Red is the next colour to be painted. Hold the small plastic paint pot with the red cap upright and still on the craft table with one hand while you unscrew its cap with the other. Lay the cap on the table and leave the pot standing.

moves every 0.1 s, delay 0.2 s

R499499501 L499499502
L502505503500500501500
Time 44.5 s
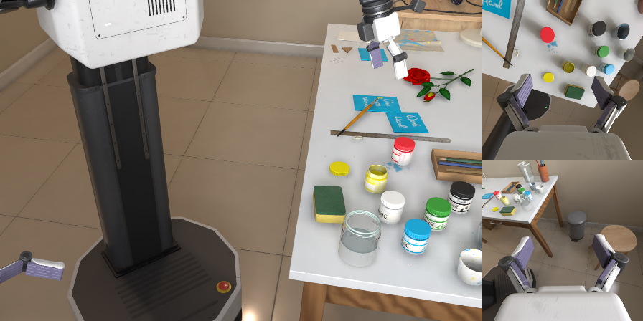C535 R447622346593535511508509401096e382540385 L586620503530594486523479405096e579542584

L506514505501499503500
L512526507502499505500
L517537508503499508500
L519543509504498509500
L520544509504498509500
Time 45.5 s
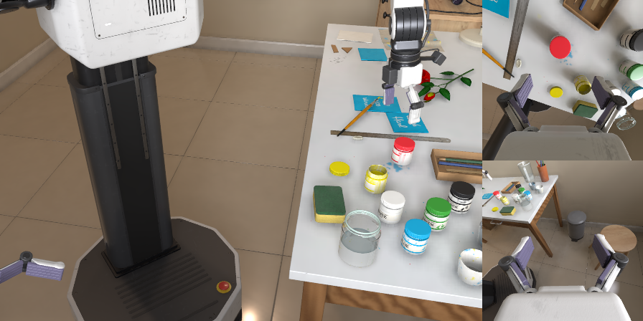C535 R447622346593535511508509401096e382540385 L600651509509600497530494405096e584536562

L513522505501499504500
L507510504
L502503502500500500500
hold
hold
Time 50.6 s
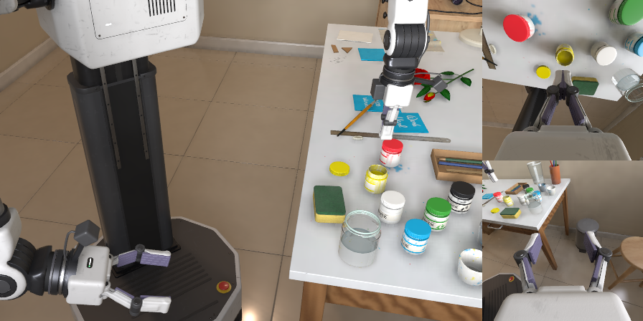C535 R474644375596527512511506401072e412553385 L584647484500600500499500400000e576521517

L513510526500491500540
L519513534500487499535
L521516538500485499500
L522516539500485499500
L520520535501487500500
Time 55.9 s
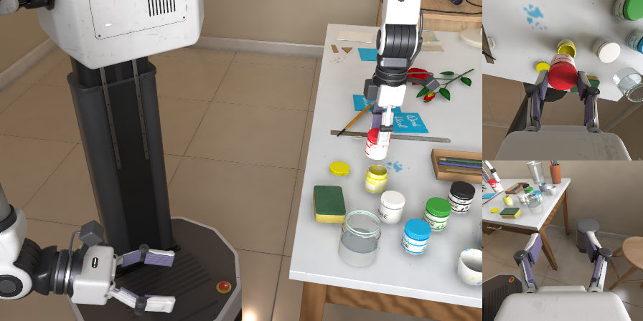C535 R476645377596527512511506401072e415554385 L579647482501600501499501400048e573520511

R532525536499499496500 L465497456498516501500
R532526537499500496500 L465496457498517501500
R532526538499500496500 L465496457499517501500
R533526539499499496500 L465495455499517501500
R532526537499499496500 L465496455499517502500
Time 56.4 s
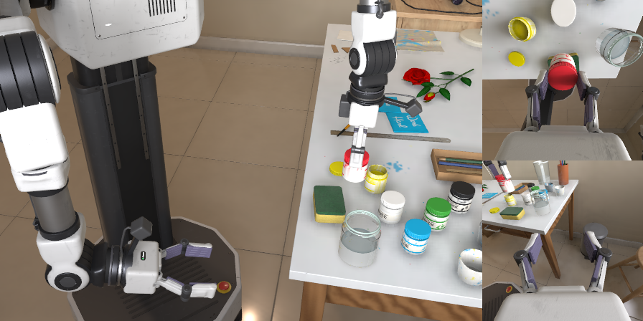C535 R491657393597521513513504401072e435567392 L562645459501600501471501404048e548516482

R533526538499500496500 L465499455498517502500
R533526537499500497500 L466504455498516502500
R536524535499500497500 L470516459499515501500
R539522532499500497500 L475528464499513501500
R544517526 L484541476499509501500
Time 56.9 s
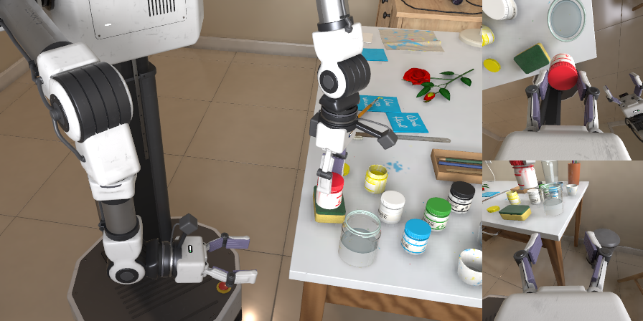C535 R508671412598515515515501401072e451584407 L545645436501600501445501416048e523520465

R546513519 L492546486498505501500
R543508513499500500500 L498543494
R536505509 L500536498499501500500
R525501504 L500525500
R515500502 L499515501
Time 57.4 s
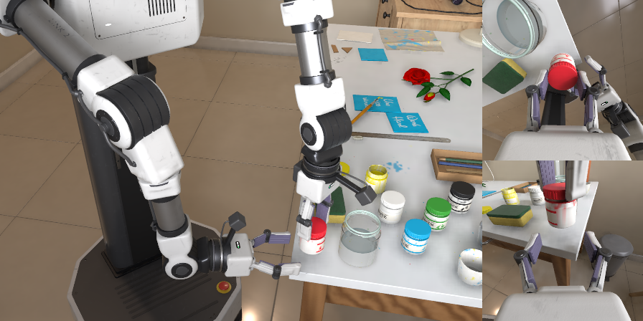C535 R530680424598512515515500401072e460597421 L538664425500600500434500425048e520539457

R507499501 L499506501
hold
hold
hold
hold
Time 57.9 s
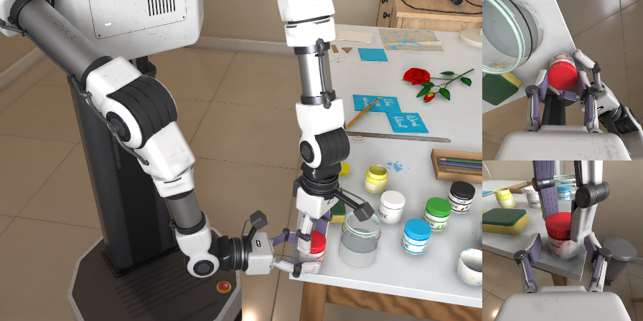C535 R538681425598512515515500401072e462599425 L538671425500600500434500425048e523545456

R499499500
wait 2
R499498500500500500460
R499499500500500500460
R499499501500500500460
R499499501500500500460
R500499502500500500490
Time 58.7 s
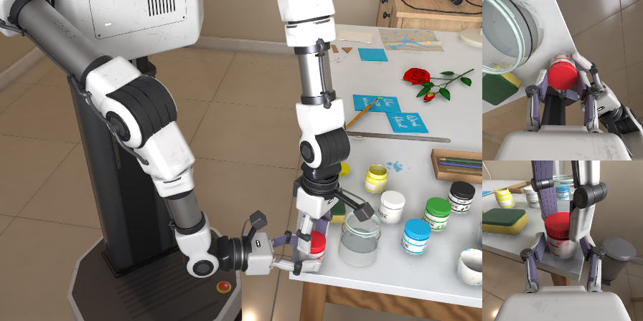C535 R537681425598512515515500401049e462599425 L538671425500600500434500425048e523546456

R500499502500500500490
R500499502500500500490 L499501500500496500500
R500500502 L499500500500490500500
R500500502500500500500 L498500500499479500500
R499500502 L499500500499468499500
L499500500500457500500
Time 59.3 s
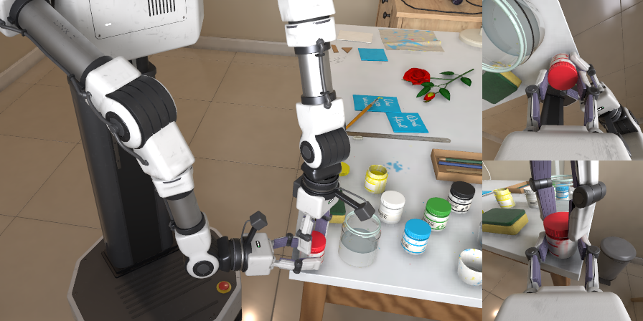C535 R538681425598512515515500401048e462599425 L538671425500600500438500422048e523545456

L499500500500447500500
L499500500500441500500
L499500500500440500500
L500500500500441500500
L500500500500441500500
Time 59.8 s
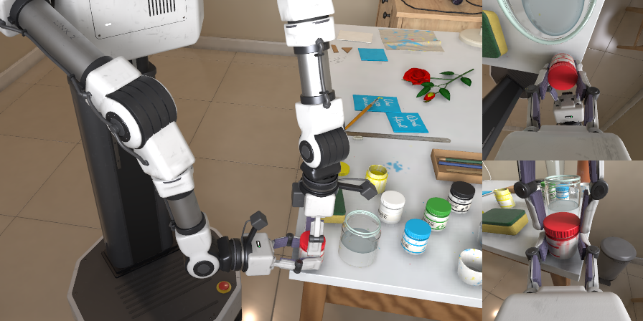C535 R538681425598512515515500401047e462599425 L538671425500600500508500400048e522545456

L500500500500441500500
L500500500500441500500
L500500500500441500500
L500500500500441500500
L500500500500441500500
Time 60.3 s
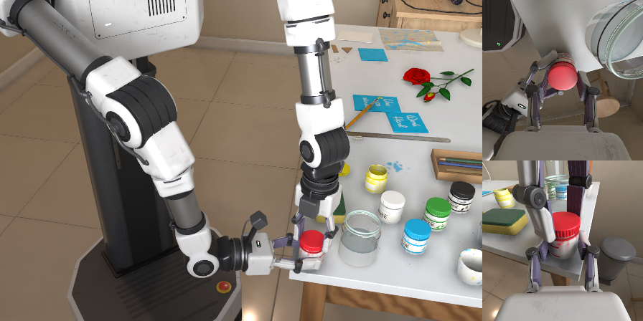C535 R538681425598512515515500401047e462599425 L538671425500600500589500455048e522545456

L500500500500441500500
L500500500500441500500
L500500500500441500500
L500500500500442500500
L500500500500441500500
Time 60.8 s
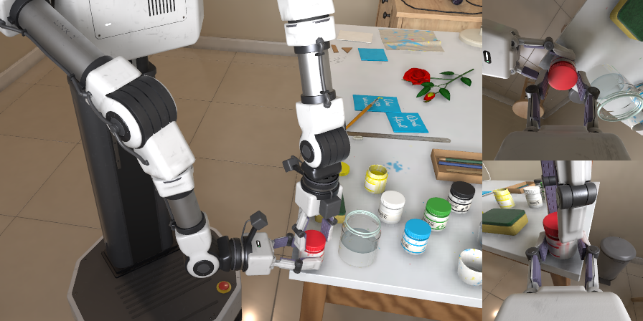C535 R538681425598512515515500401047e462599425 L538670425500600500584500554048e522545456

L500500501500441500500
L499500501499441500500
L499500501499441500500
L499500500500441500500
L499500500500442500500
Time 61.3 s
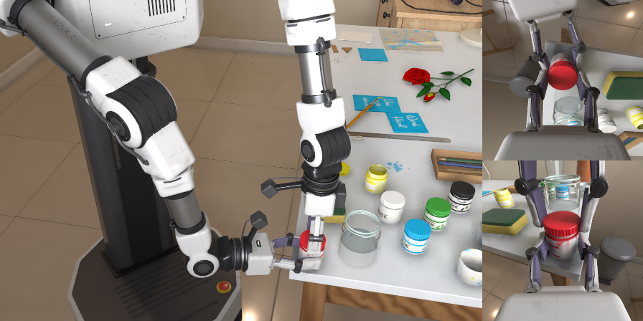C535 R538681425598512515515500401047e462599425 L538670425500600500498500600048e523545456

L499500500500441500500
L499499500499446500500
L499497500499456500500
L499496501500471500500
L499497501500486500500
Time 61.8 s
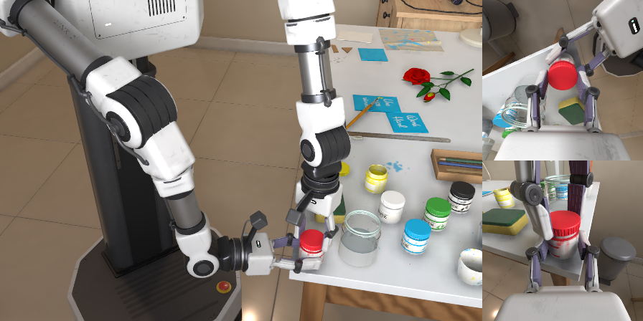C535 R538681425598512515515500401047e462599425 L538670425500600500415500552048e522545456

hold
hold
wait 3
L500500501
hold
hold
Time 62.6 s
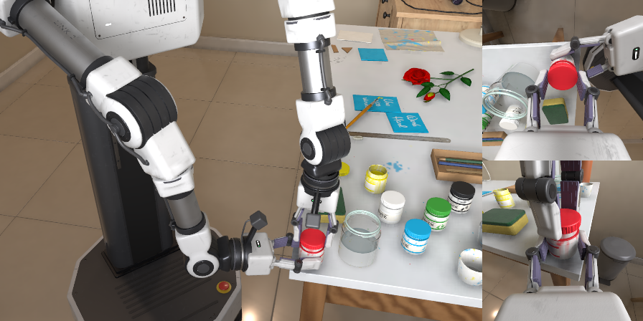C535 R538681425598512515515500401047e462599425 L538669425500600500404500528048e522544456

hold
L500488501
L501476501
L505464504500501500500
L511459509500502500500
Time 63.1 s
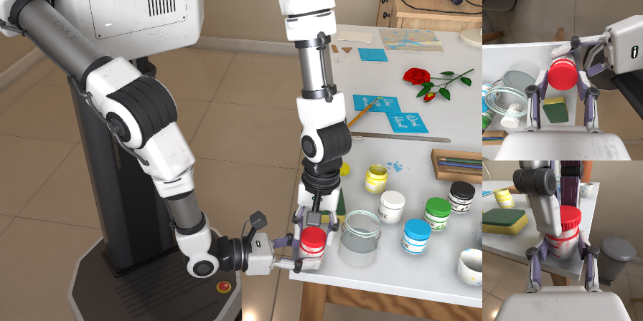C535 R538681425598512515515500401047e462599425 L539667425500600499404500528048e522543457

L525468517501504500500
L537484525501506500500
L544495529501506500500
L545499529500507500500
L545502529501507499500
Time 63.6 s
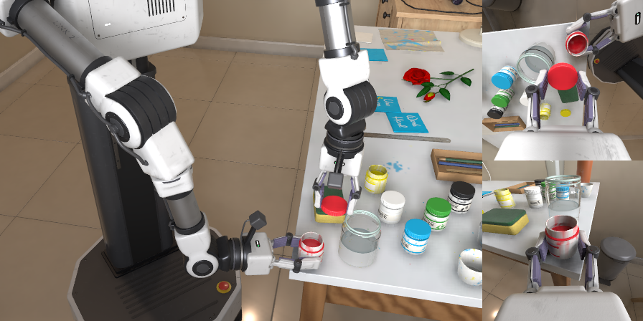C535 R537681425598512515515500401047e462599425 L550653432499600499406500534048e528529463

L542507528501506499500
L533522521501505499500
L523537514
L512547507500502498500
L505549502
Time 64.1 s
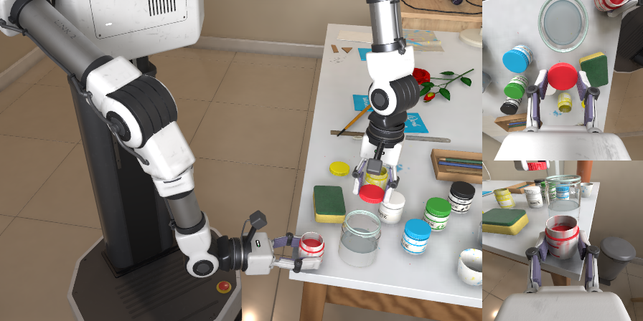C535 R537681425598512515515500401047e462599425 L571659445498600500410499544048e550532474

L502544500
L501536501
L500525501
L499516501
L499507500500500500500
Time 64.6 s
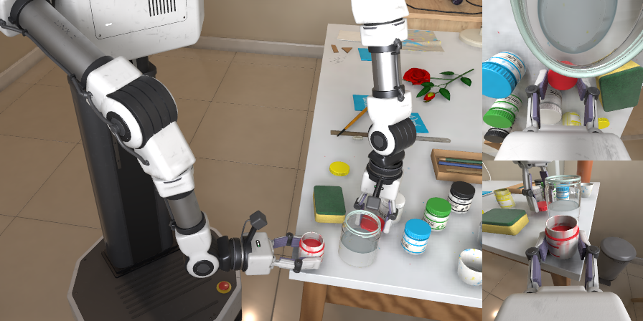C535 R538681425598512515515500401047e462599425 L574680446500600500411500545048e554552472

hold
hold
R499500500500500500524 L499501500500500500516
R499499500
L499499500
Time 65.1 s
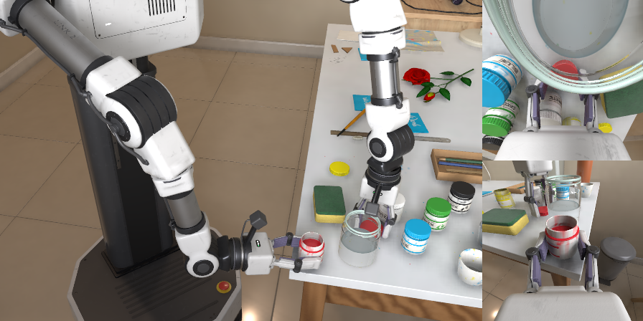C535 R538681425598512515515500401047e462599425 L574682446500600500411500545049e554556472

R499497501
R499497501 L498497501
R497497500 L499496501
R487498499 L499488500499501500500
R474498496500500501500 L499478500498503500500
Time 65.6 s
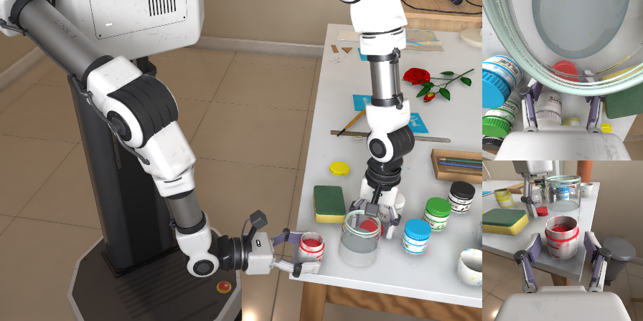C535 R538680425598512515515500401071e462599425 L574683446500600500411500545064e554556471

R458493493500500504500 L499463499497505499500
R449488489500501508500 L498452499497508498500
R451482487499502516500 L494448498496514497500
R458478485498503523500 L489452497496522496500
R465476485497504527500 L482469495497533494500
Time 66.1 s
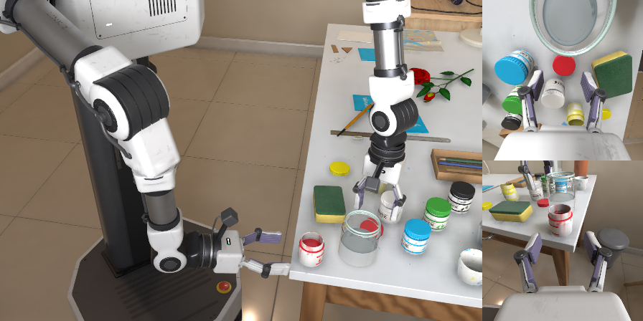C535 R520677421597521513513501401072e460590417 L574667445501600495415504553064e554542474

R468477486497504528500 L476487493498542491500
R470478486498504528500 L472498491495546486500
R471479487498504526500 L471499489491546482500
R477484490498503520500 L470498491492546481500
R484489494499502513500 L471498493496546482500
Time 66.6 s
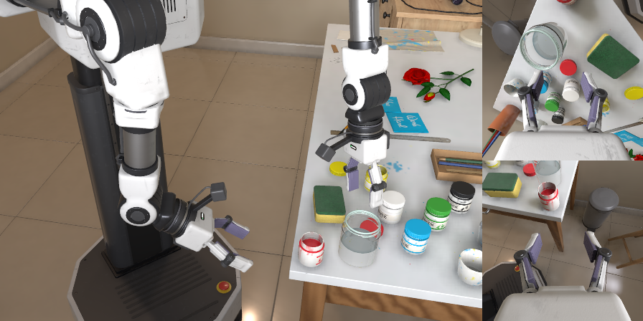C535 R503666414578562505505501400072e462557414 L563656441512598483467520592064e544528472

R492494497500501507500 L471499491499547482500
R497498499500500503500 L471500491500546482500
L471503491500544482500
L471505492499544482500
L473508493499541483500
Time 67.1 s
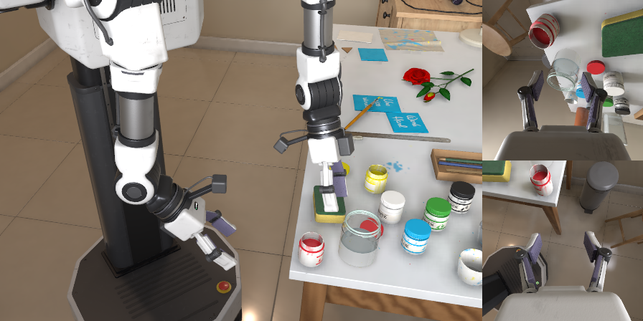C535 R497663411567574502503500400071e463544417 L548656436521591464551521583064e528528463

R500499501 L475509494498537484500
L481508495498528487500
L488505497498518492500
L494502499499509496500
hold
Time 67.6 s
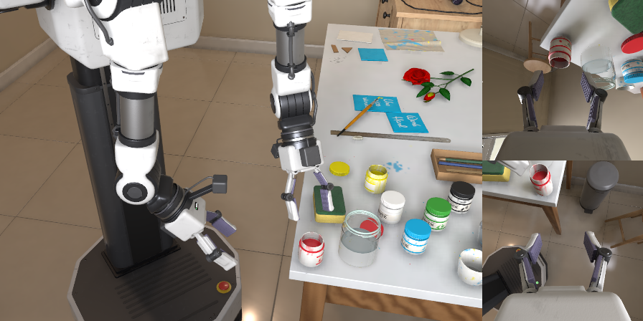C535 R498663411567574502503500400071e463544417 L537660433518585450593502537064e518535457

hold
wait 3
R499499502
hold
hold
hold
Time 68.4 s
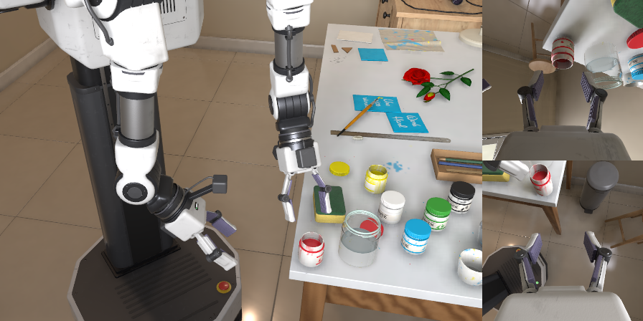C535 R497663411567574502503500400072e463544417 L536660432517584449595500532064e517536457

L500506498
L501514494
L503523491
L504527489
L503527489
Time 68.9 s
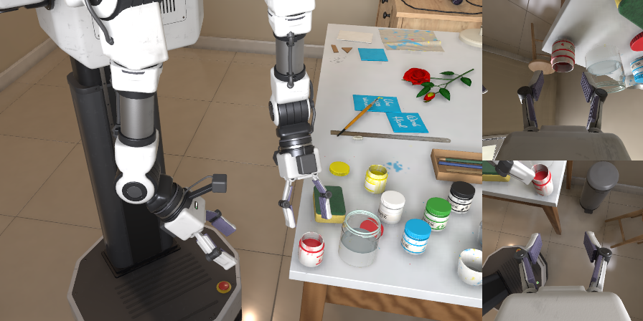C535 R497662412567574502503500400071e463544417 L536664431517584449595500532064e518539456

L503525491
L502519493
L501511496
L500504499
L499501500
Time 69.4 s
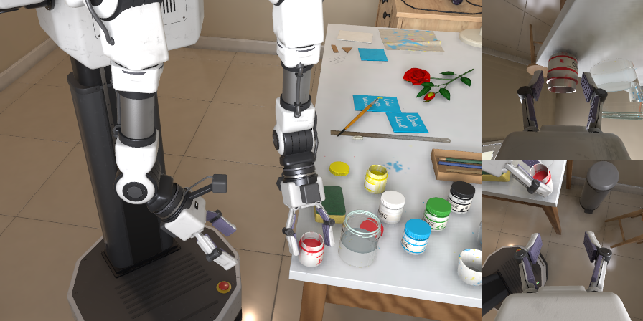C535 R497662412567574502503500400072e463544417 L538677425517584449595500532064e523552456

hold
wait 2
L500499501500500500460
L500499501500500500460
L499499501500500500460
L499499501500500500460
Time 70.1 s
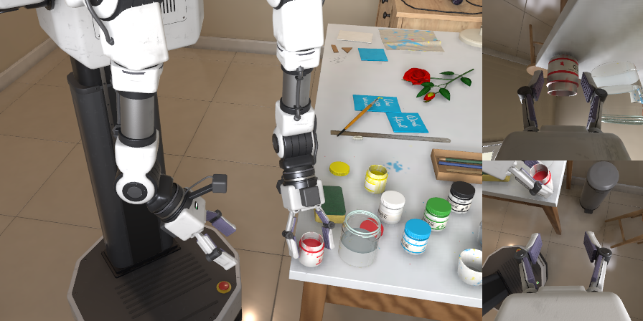C535 R497663412567574502503500400072e463544417 L538678425517584449595500532064e524553455

L499499501500500500490
L500499501500500500490
L500499500500500500490
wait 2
L499499501
hold
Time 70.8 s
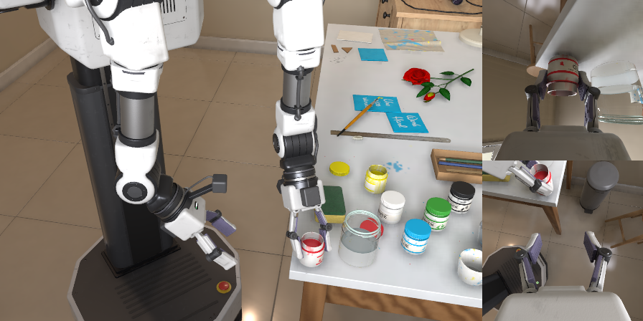C535 R497663412567574502503500400072e463544417 L538678425517584449595500532049e524553455

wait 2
L499492501
L498483501
L498469501
L498457504
L503451510500498500500
L510452518500496500500
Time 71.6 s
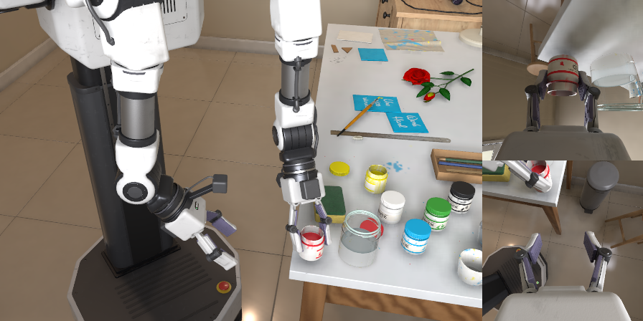C535 R498663412567574502503500400072e463544417 L538671425517584449595500532049e521547456

L520462528500494500500
L528475536500492500500
L534490542500490500500
L536498544500489500500
L536503545500489500500
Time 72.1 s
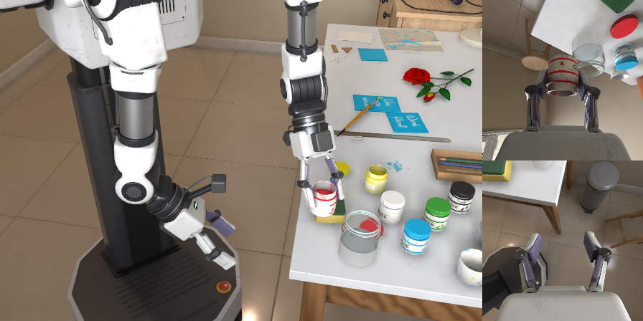C535 R497662412567574502503500400072e463544417 L545651436521584450592500539049e525527462

L536504545500489499500
L536504545501489499500
L536504545501489499500
L535504545501489499500
L536504545500489499500
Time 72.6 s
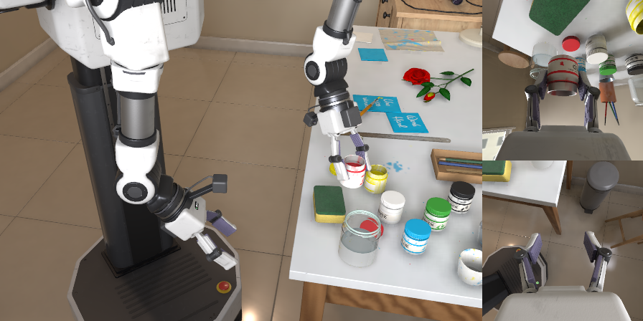C535 R498663412567574502503500400072e463544417 L563652457529584454584501555049e556528481

L536504545500489499500
L535504545501489499500
L535503545501489500500
L535503545501489500500
L536503545501489499500
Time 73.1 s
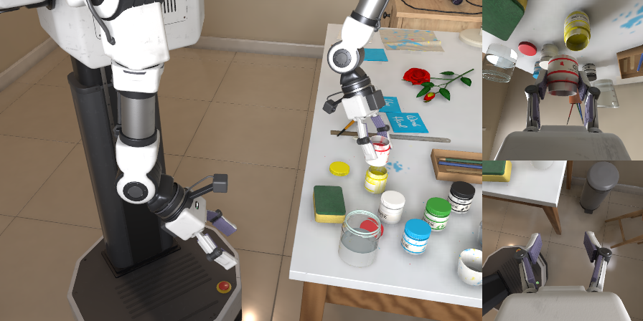C535 R498662412567574502503500400072e463544417 L581654479537584460572501569049e580533515

L535505545501489499500
L534512543500489499500
L531520540500490499500
L524530532501492499500
L515538522501495500500
